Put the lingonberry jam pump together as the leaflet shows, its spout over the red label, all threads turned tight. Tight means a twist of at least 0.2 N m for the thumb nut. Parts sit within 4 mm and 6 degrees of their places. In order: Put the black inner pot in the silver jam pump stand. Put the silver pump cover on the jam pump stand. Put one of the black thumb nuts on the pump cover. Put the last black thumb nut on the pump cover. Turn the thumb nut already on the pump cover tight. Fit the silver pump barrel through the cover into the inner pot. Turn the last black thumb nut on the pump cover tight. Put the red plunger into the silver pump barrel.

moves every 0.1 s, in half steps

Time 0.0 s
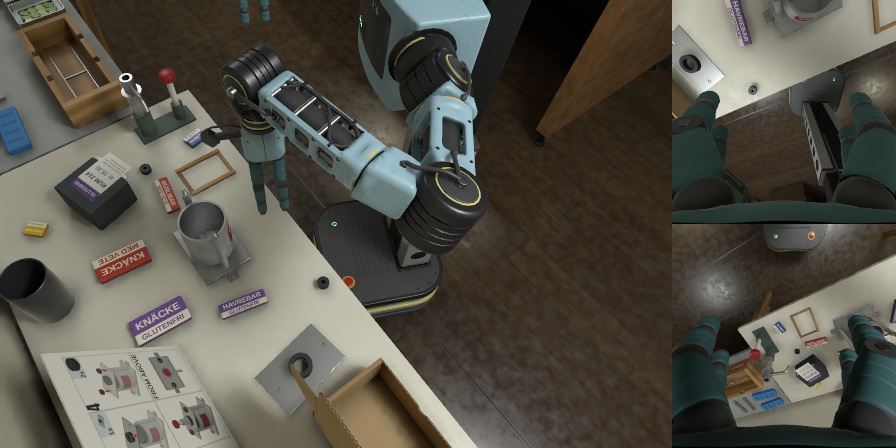C559 R466646464500600500520500402112t519434631i519566631m481566631r481434631e491587537 L477673379500600500480500598112t519566631i519434631m481434631r481566631e539630336

R503500503 L501498502
B501501503
B505502511
L503500501 B510504522
R497500499 B515506533
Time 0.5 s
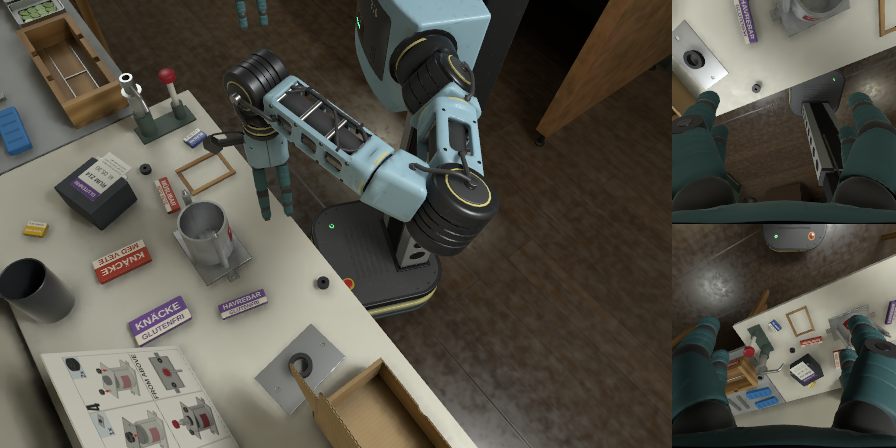C559 R464646459500600500524500403112t519434631i519566631m481566631r481434631e486587533 L479672375500600500476500597112t519566631i519434631m481434631r481566631e541630335

B520509542
B524511551
B527513560
B530515567
B533516572
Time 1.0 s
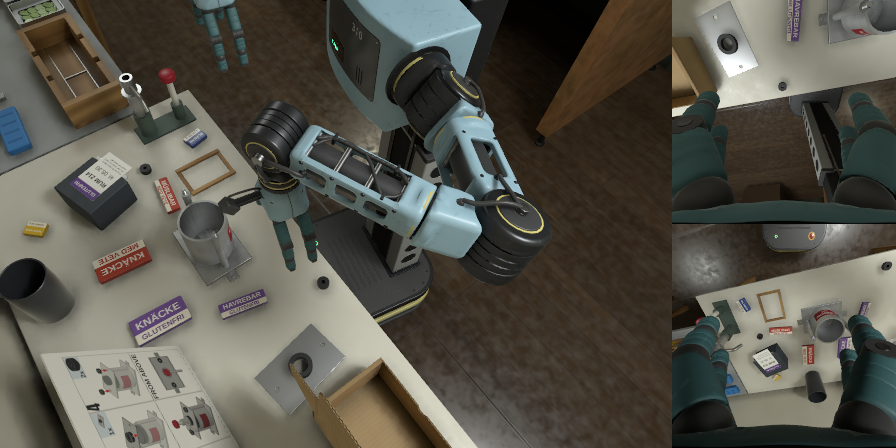C559 R455646429500600500545500411112t519434631i519566631m481566631r481434631e462587509 L488673350500600500455500589112t519566631i519434631m481434631r481566631e556630326

B535517575
B535517578
B535518579
B535518579
B535517577
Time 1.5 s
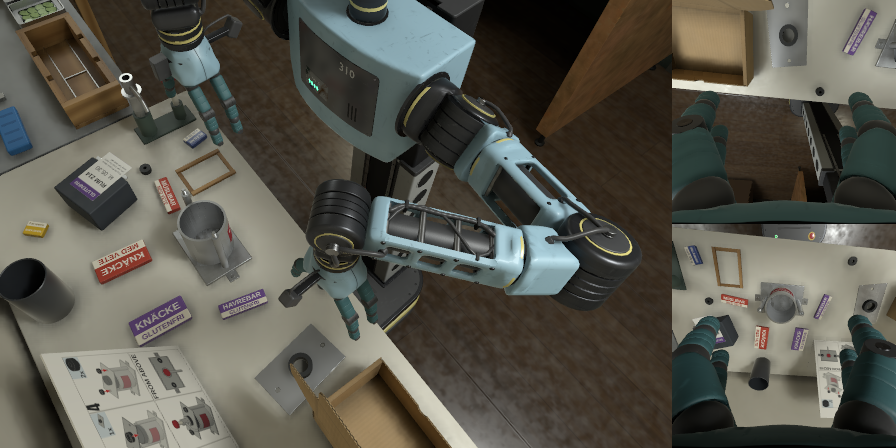C559 R454646387500600500569500428112t519434631i519566631m481566631r481434631e438587467 L508673322500600500431500572112t519566631i519434631m481434631r481566631e581630318

B533516573
B531515567
B528513561
B524511553
R500498506 B520509544
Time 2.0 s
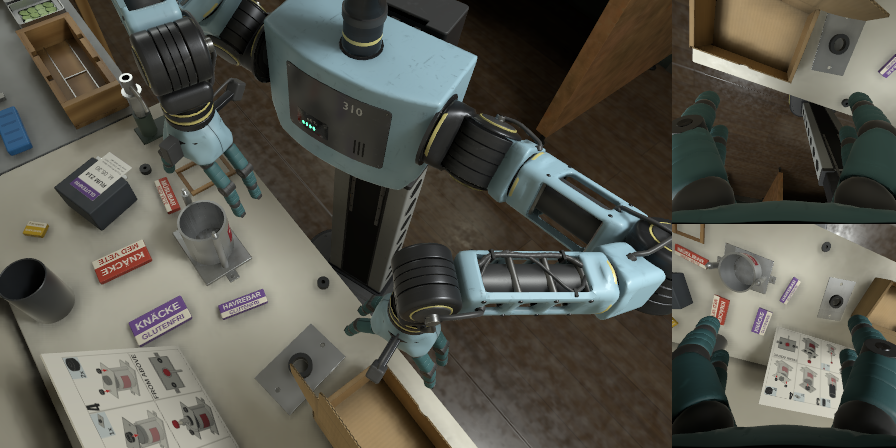C559 R461646355500600501584500446112t519434631i519566631m481566631r481434631e427587427 L530673304500600500416500554112t519566631i519434631m481434631r481566631e602630318

B516507535
B511505525
B506503513
hold
hold
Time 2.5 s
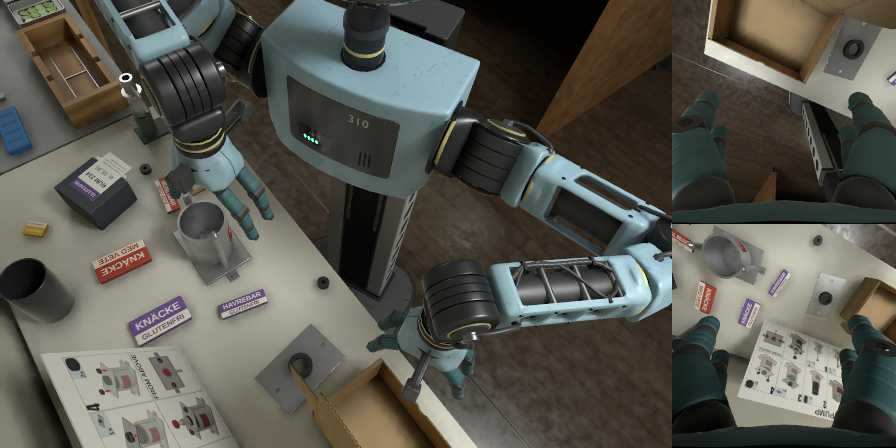C559 R465646347500600501587500451112t519434631i519566631m481566631r481434631e426587414 L536673300500600500413500549112t519566631i519434631m481434631r481566631e609630319

hold
hold
hold
R485508499t500504500i500496500m500496500r500504500
R465520502t500508501i500494501m500494501r500506501
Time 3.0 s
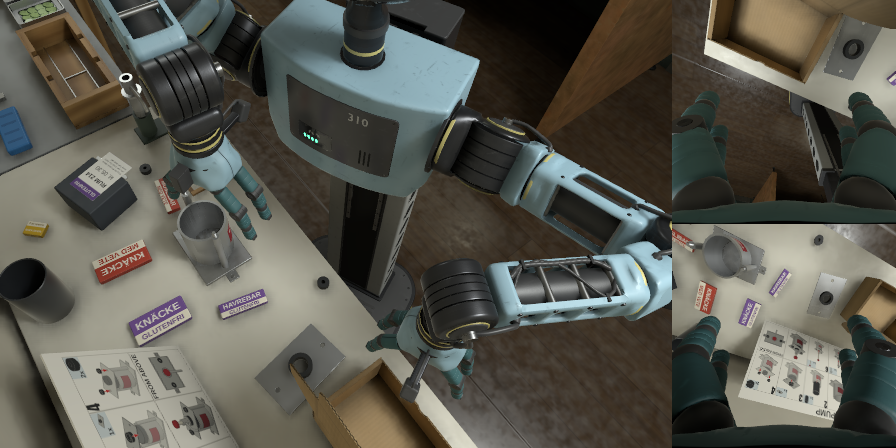C559 R464646347500600500587500451112t519436631i519564631m481564631r481436631e426587414 L536673300500600500413500549112t519566631i519434631m481434631r481566631e609630319

R438534506500502500500t500510503i500484504m500484504r500516504e456528508
R415548506t500503500i500497500m500497500r500503500e440544509
R395558504500504500500t500502499i500498499m500498499r500502499
R386566501t500499498e430560517
R381568501501504502500t500502499i500500499m500500499r500500499e430566519
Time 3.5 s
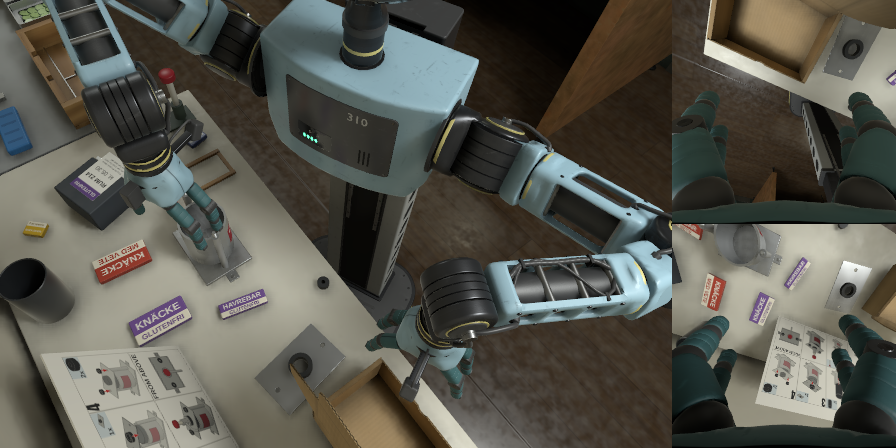C559 R445657347501600500586499449099t519442631i519558632m481558632r481442632e414595416 L536673300500600500413500549112t519566631i519434631m481434631r481566631e609630319

R379568502501504502500t500503499i500497499m500497499r500503499
R377570502t500510501i500486502m500486502r500514502e444568521
R377570502499504503500t500524501i500463500m500463500r500537500e446572522
R377570502499504503500t500505501i500492501m500492501r500508501e449580519
R377570502499504503500t500493499i500509498m500509498r500491498e457576518
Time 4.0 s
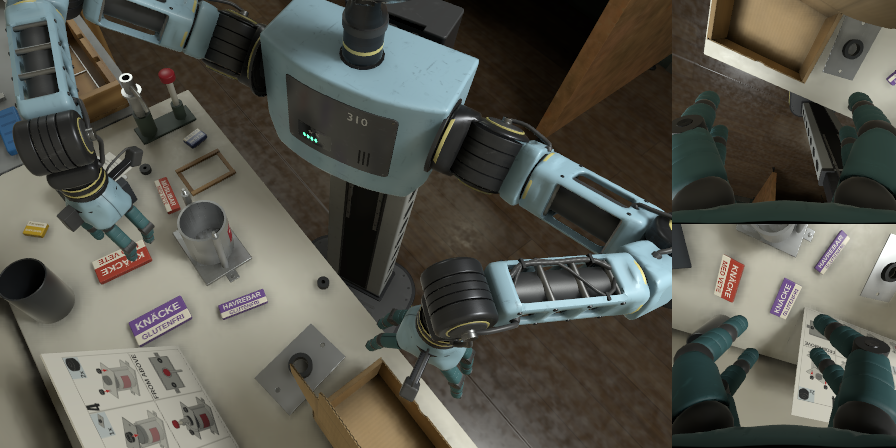C559 R420671347501600500585499447063t519458633i519536633m481536633r481464633e402610421 L536673300500600500413500549112t519566631i519434631m481434631r481566631e609630319

R377570502499504503500e463574516
R379570502501506502500e472564510
R379570502e477560506
R379568502499504503500e481554501
R377568502499504503500
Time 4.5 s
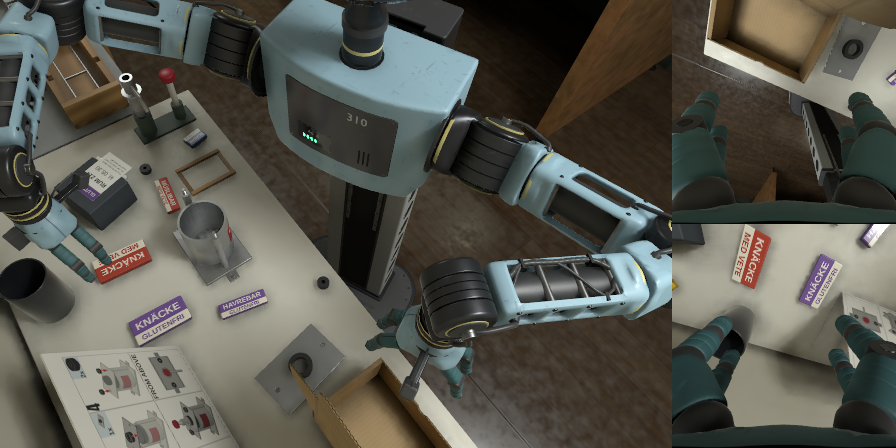C559 R395686347501600501583499445092t519446631i519554631m481554631r481446631e396624423 L536673300500600500413500549112t519566631i519434631m481434631r481566631e609630319

R377568502499504503500
R377570502499504503500
R380568499499504503500
R387564499
R397558499499504504500
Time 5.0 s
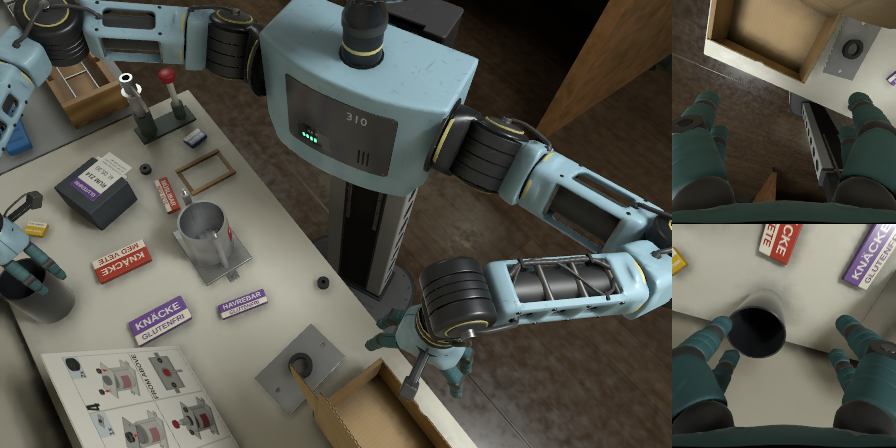C559 R371700347502600501582499443093t519446631i519554631m481554631r481446631e394631419 L536673300500600500413500549112t519566631i519434631m481434631r481566631e609630319

R419544500
R441532500
R466516500
hold
R496500501
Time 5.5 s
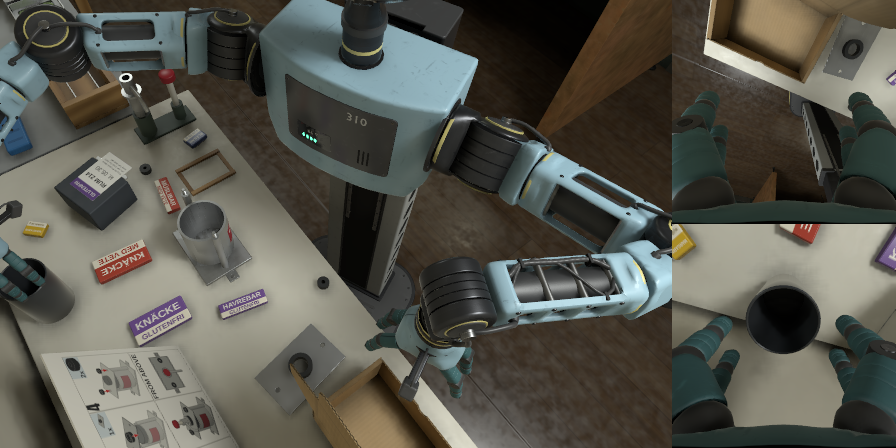C559 R361705347500600501581500442093t519446631i519554631m481554631r481446631e395634414 L536673300500600500413500549112t519566631i519434631m481434631r481566631e609630319

hold
hold
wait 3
R503496503
hold
hold
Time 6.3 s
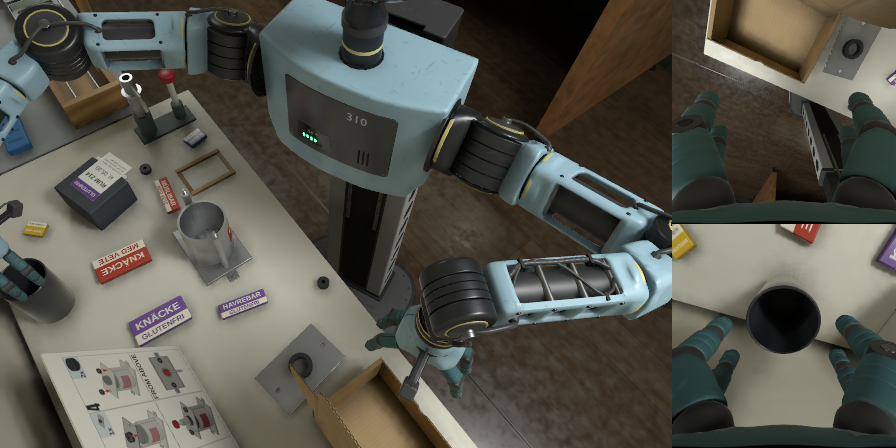C559 R361705347500600501581501442093t519446631i519554631m481554631r481446631e395634414 L536673300500600500413500549112t519566631i519434631m481434631r481566631e609630319

hold
R503514501
R503530501499500498500
R503544501
R501548502
R501542502
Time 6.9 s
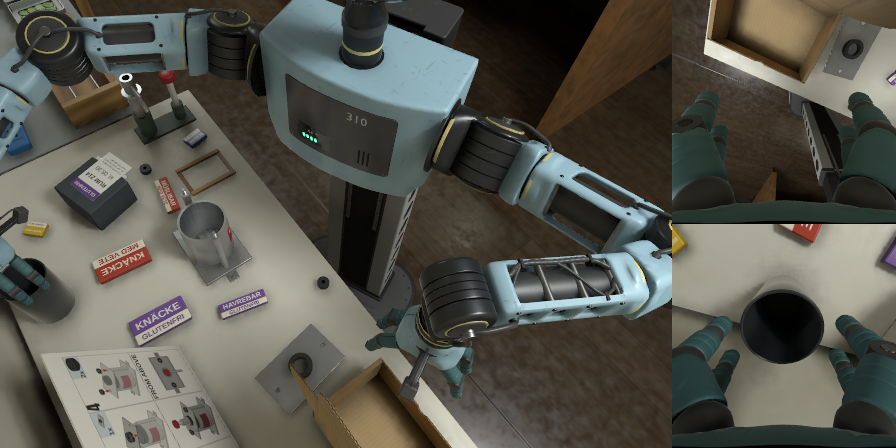C559 R361711347501600501581500442093t519446631i519554631m481554631r481446631e395637413 L536673300500600500413500549112t519566631i519434631m481434631r481566631e609630319

R501534502
R503520503
hold
hold
R501500502
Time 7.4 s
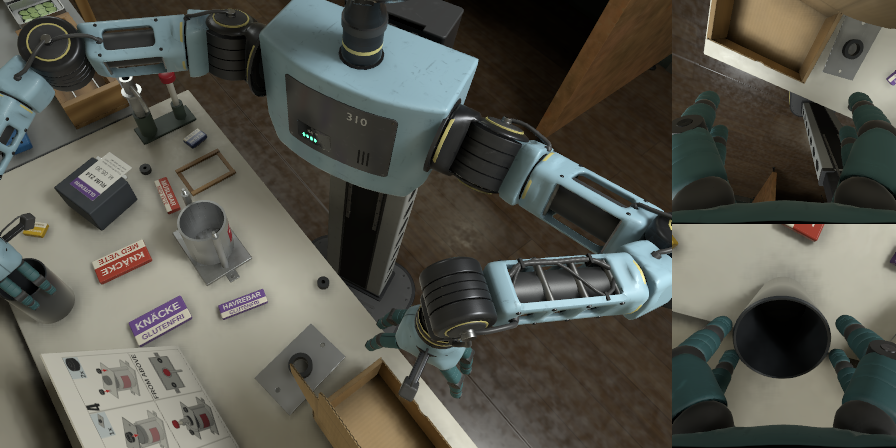C559 R361716347500600500581500442093t519446631i519554631m481554631r481446631e395638412 L536673301500600500413500549112t519566631i519434631m481434631r481566631e609630319

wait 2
Rt500505500i500495500m500495500r500505500
hold
Rt500505500
Rt500505500i500495500m500495500r500505500
Rt500505500i500495500m500495500r500505500
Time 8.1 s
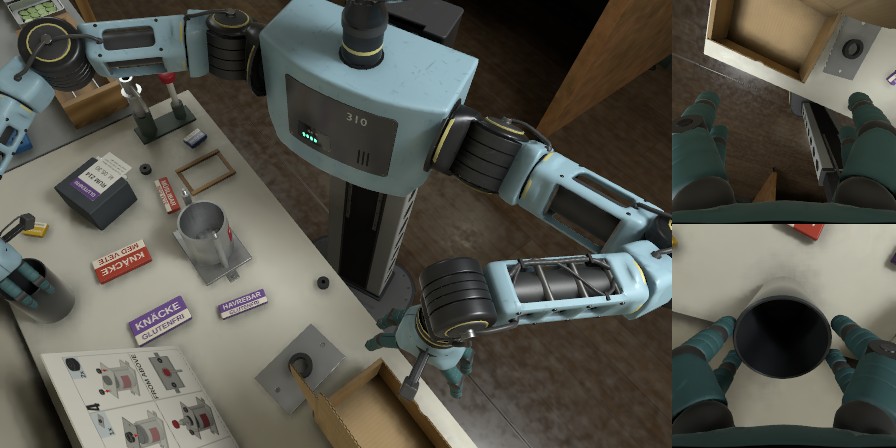C559 R361716347500600500581500442083t519451631i519550631m481550631r481450631e395639412 L536673300500600500413500549112t519566631i519434631m481434631r481566631e609630319

Rt500505500i500495500m500495500r500505500
Rt500501500i500499500m500495500r500505500
Rt500499500m500495500r500505500
Rt500502500i500496500m500497500r500503500
Rt500507500i500490500m500492500r500508500
Rt500512500i500484500m500486500r500515500
Rt500512500i500482500m500484500r500517500
hold
Rm500484500
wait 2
R503482501
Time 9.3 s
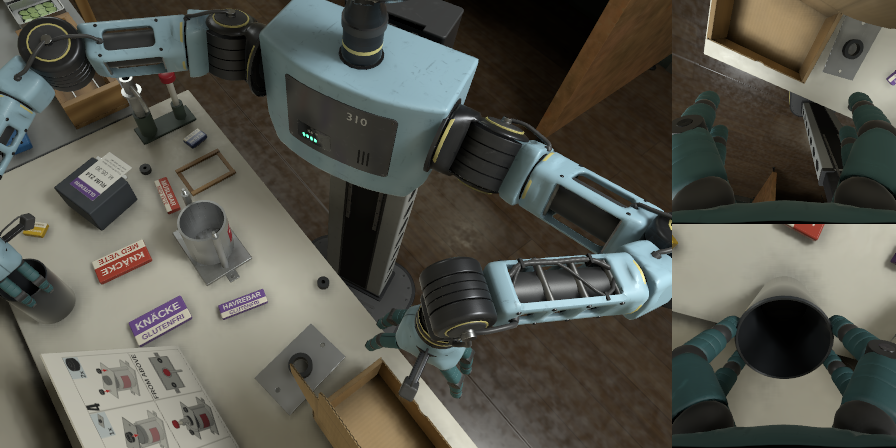C559 R361716347500600500581500442076t519455631i519547631m481544631r481456631e395639412 L536673300500600500413500549112t519566631i519434631m481434631r481566631e609630319

R506466500
R527450492
R551446481
R582450468e506470498
R606460457e509470488
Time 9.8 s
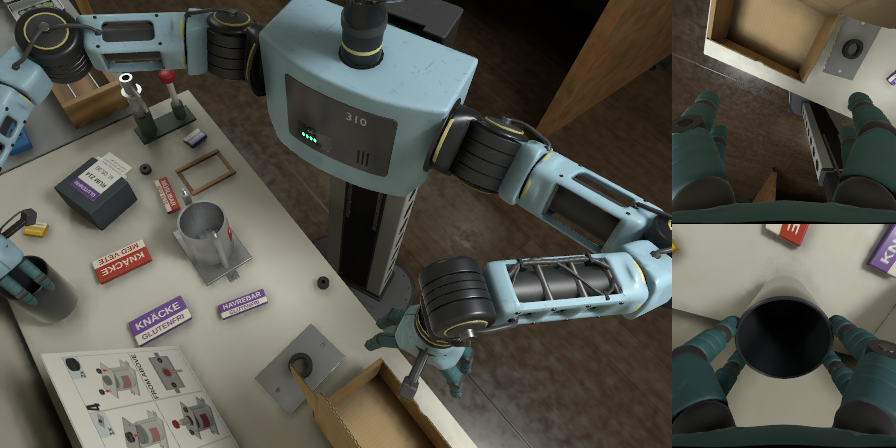C559 R368708344500600500581500442076t519455631i519547631m481544631r481456631e395635414 L536673301500600500413500549112t519566631i519434631m481434631r481566631e609630319

R623472451e510474475
R628482449e514476467
R624486450
R614490456
R590492467
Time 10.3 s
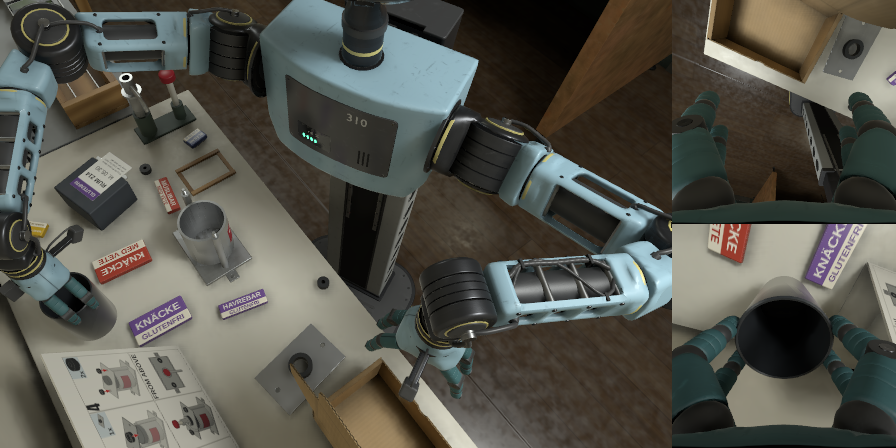C559 R392704334500600501581501442076t519455631i519547631m481544631r481456631e397630408 L536673300500600500413500549112t519566631i519434631m481434631r481566631e609630319

R566494476
R538496488
R519498495
hold
hold
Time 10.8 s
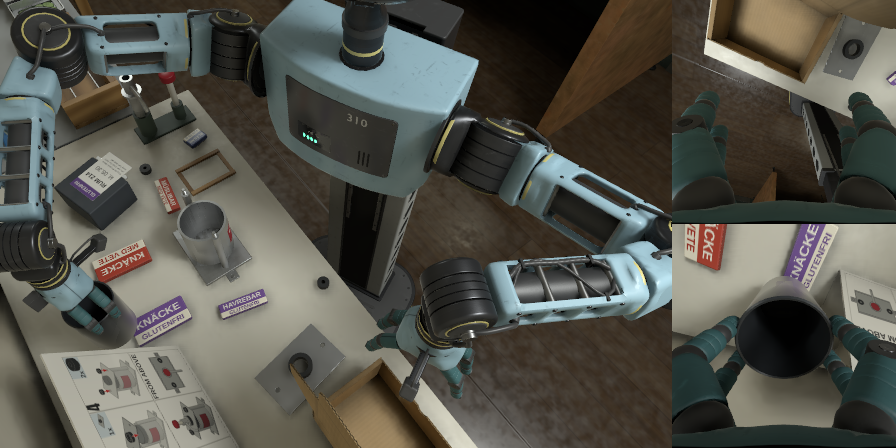C559 R401703330500600501581500442076t519455631i519547631m481544631r481456631e399629404 L536673300500600500413500549112t519566631i519434631m481434631r481566631e609630319

hold
B499500499
B494501491
B485503477
B475506462
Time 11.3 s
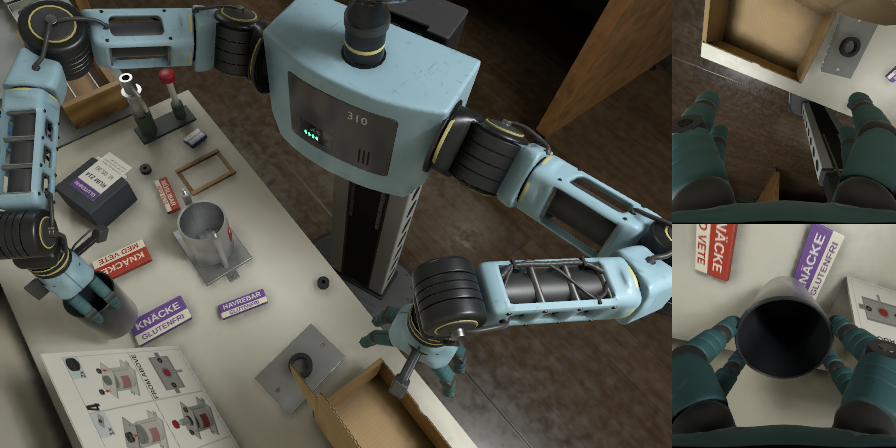C559 R399704338501600501578500438076t519455631i519547631m481544631r481456631e400629411 L533673302500600501415500553112t519566631i519434631m481434631r481566631e608631319

B466508448
B459510438
B455511432
B454512431
B456511433
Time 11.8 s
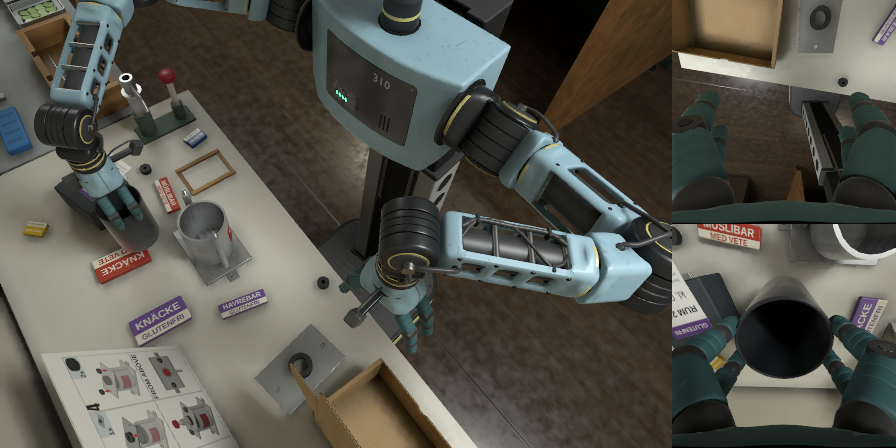C559 R403703387501600500561500421076t519455631i519547631m481544631r481456631e419629454 L524672320500600500430500572112t519566631i519434631m481434631r481566631e601631317

B461510440
B468508451
B476506464
B487503479
hold
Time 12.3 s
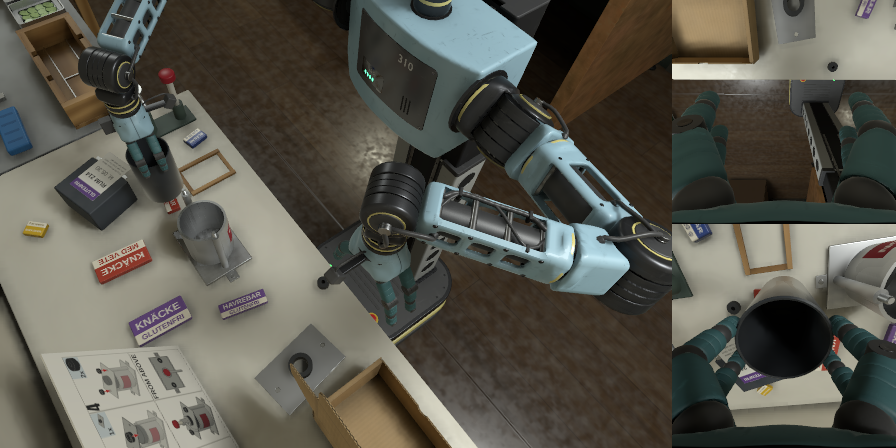C559 R410703414500600500550500413076t519455631i519547631m481544631r481456631e438629481 L521672330500600500441500581112t519566631i519434631m481434631r481566631e594630316

hold
hold
hold
hold
R506476504500486500500 L507480506500512500500t500495500i500505500m500505500r500495500
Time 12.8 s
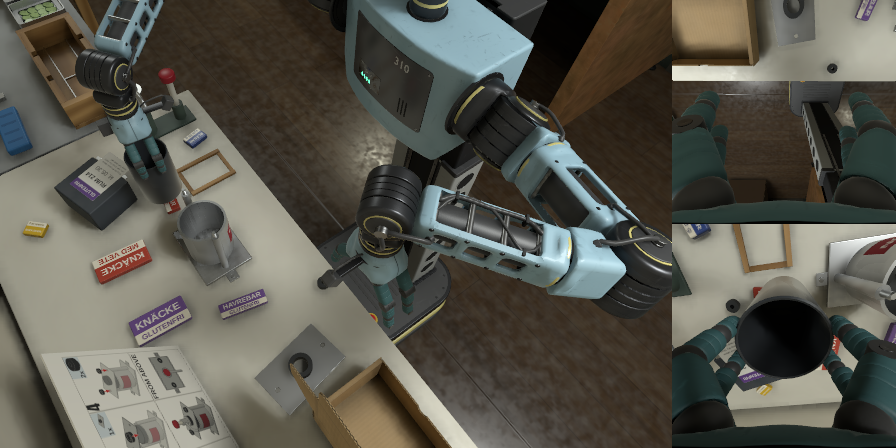C559 R409703413501600500550500413076t519455631i519547631m481544631r481456631e438629481 L520672330500600500441500581112t519566631i519434631m481434631r481566631e595631316

R504456501500470500500 L501462502500528500500t500488500i500512500m500512500r500488500
R504424494500446500500 L490436495502550499500t500488500i500512500m500512500r500488500
R510398492500428500500 L480416492502566499500t500489500i500511500m500511500r500489500
R522378484500412500500 L458408485501582497500t500489500i500511500m500511500r500489500
R535372472500402500500 L437416480501590497500t500489500i500511500m500511500r500489500
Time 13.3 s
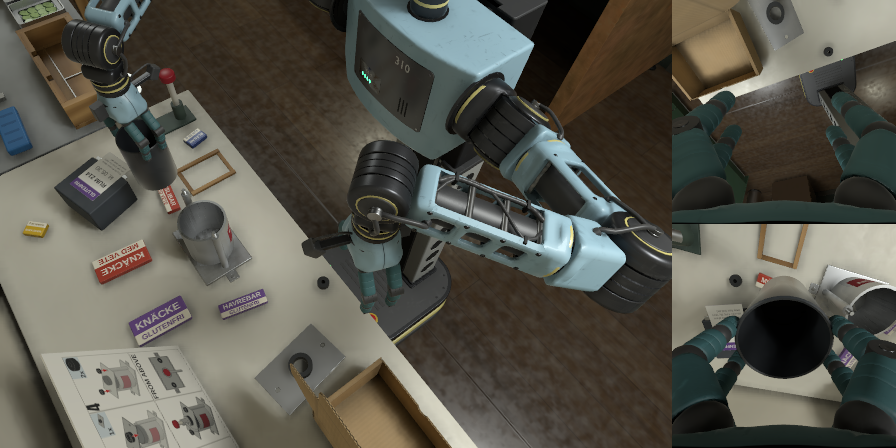C559 R411685411500600500582500443076t519455631i519547631m481544631r481456631e440624482 L516658328501600501478499598083t519549631i519450631m481450631r481550631e590626316

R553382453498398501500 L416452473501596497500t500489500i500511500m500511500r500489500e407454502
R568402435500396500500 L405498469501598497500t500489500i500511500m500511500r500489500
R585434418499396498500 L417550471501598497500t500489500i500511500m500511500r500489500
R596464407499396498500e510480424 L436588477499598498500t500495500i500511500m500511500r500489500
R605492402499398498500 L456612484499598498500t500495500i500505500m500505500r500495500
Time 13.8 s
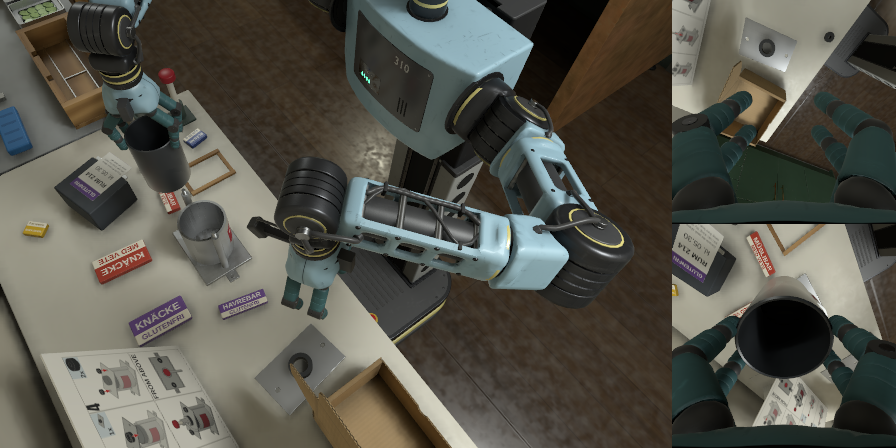C559 R426670396501600500599499513076t519455631i519547631m481544631r481456631e442618473 L499663322505600500545497589053t519535631i519465632m481465632r481535631e573621316

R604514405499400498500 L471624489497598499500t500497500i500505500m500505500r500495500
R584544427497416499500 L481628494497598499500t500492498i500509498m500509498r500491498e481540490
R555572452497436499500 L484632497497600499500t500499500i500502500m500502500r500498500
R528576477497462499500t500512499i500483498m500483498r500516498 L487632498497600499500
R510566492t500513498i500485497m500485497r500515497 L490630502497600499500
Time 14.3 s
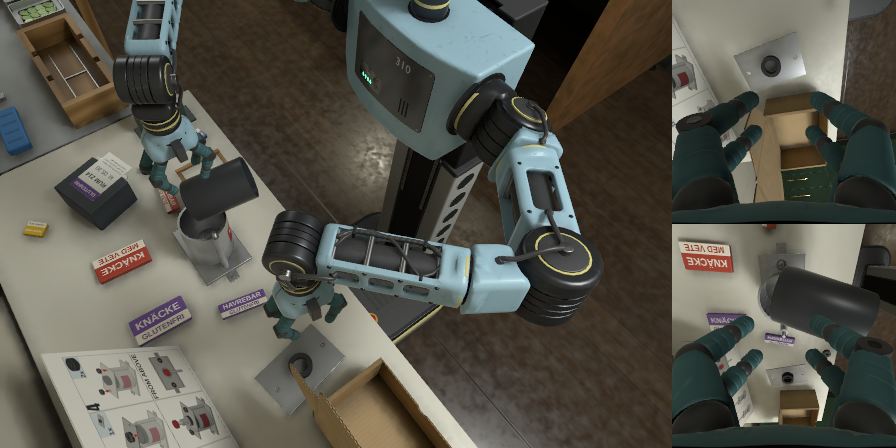C559 R439680383501600500581499559045t519467631i519529630m481528631r481472631e442621460 L495689320505600496592497539046t519531631i519469631m481469631r481531631e569630314

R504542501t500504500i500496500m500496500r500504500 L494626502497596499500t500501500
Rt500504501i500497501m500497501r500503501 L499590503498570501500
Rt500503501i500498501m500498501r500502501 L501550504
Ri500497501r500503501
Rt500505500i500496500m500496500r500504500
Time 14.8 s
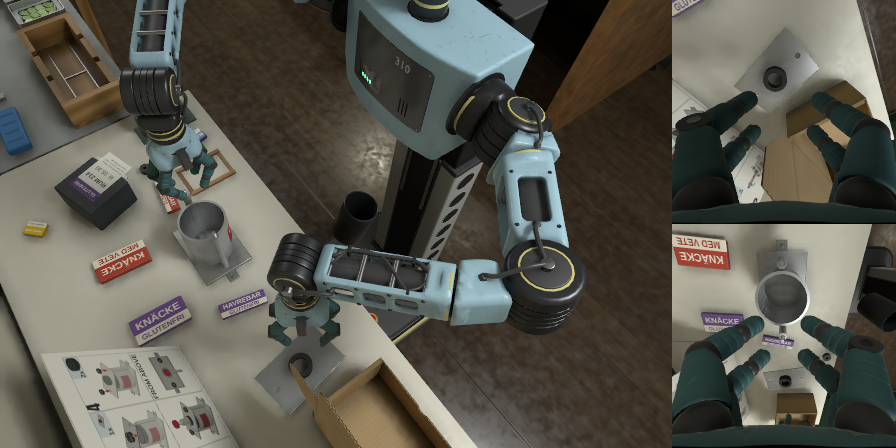C559 R440684383502600500580499560031t519475631i519522631m481521631r481479631e442624460 L494703320503600493600497502047t519532631i519468631m481468631r481532631e568636313

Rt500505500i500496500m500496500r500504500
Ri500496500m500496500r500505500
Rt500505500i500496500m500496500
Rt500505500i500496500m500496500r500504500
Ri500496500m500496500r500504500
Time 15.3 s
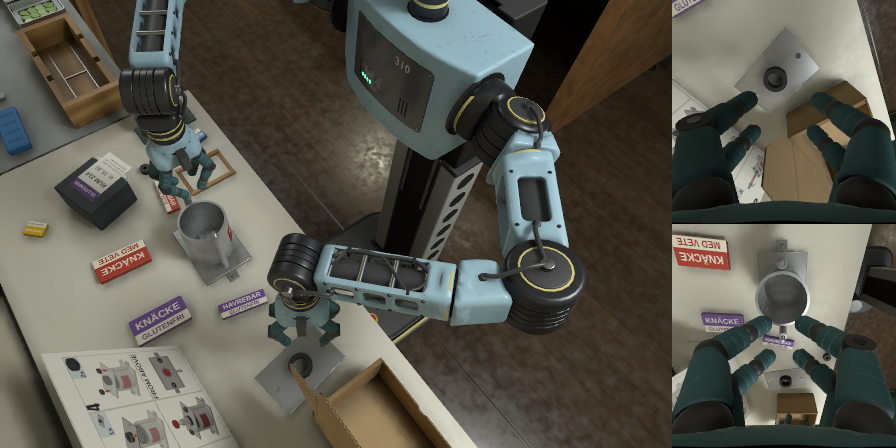C559 R440684383502600500580499560018t519483631i519517631m481516631r481484631e442624460 L494704320503600493600497502047t519532631i519468631m481468631r481532631e568636313

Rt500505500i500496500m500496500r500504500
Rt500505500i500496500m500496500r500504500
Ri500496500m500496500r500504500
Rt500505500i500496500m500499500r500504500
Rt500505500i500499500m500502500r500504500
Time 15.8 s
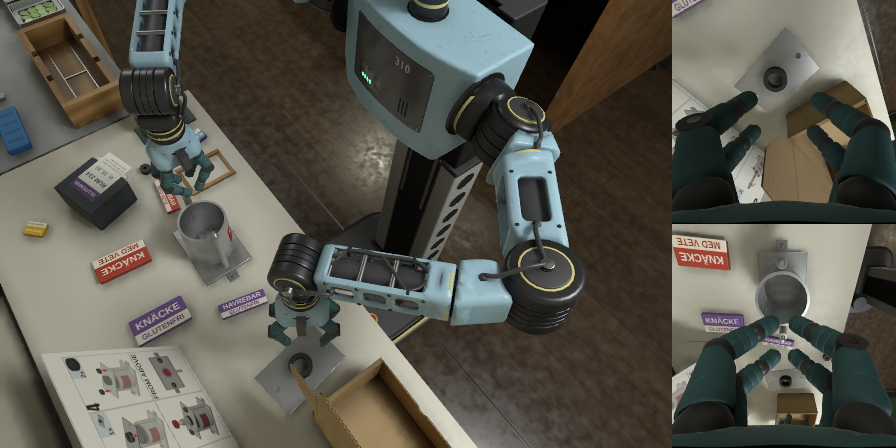C559 R440684383502600500580499560006t519489631i519512631m481512631r481490631e442624460 L494704320503600493600497502047t519532631i519468631m481468631r481532631e568636313

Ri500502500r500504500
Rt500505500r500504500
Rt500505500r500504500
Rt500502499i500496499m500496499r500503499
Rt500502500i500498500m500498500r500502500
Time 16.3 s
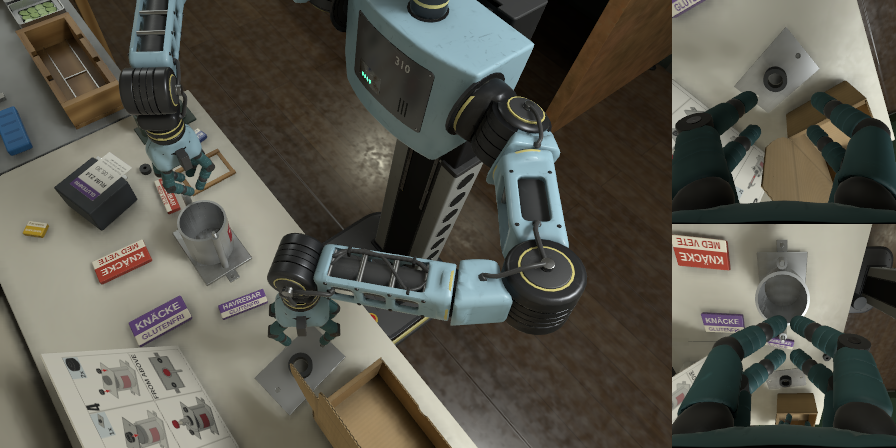C559 R440684383502600500580499560001t519495631i519512630m481513630r481494631e442624460 L494704320503600493600497502047t519532631i519468631m481468631r481532631e568636313

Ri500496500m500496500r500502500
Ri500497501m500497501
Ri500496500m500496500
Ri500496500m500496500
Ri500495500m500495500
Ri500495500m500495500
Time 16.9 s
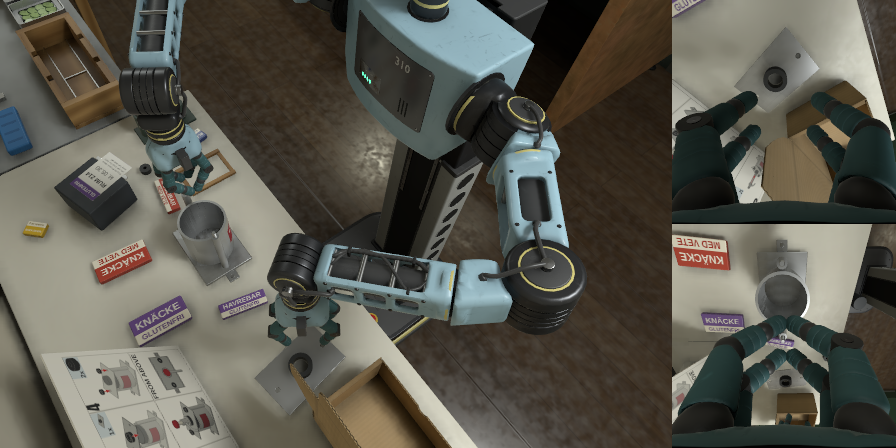C559 R440684383502600500580499560000t519495631i519509631m481509631r481495631e442624460 L494704320503600493600497502047t519532631i519468631m481468631r481532631e568636313

Rt500503498i500496498m500496498r500504498
Rt500504498i500494497m500495497r500507497
Ri500495497r500506497
Rr500506498 B498500500
Rm500495498 B491500500
B481500500
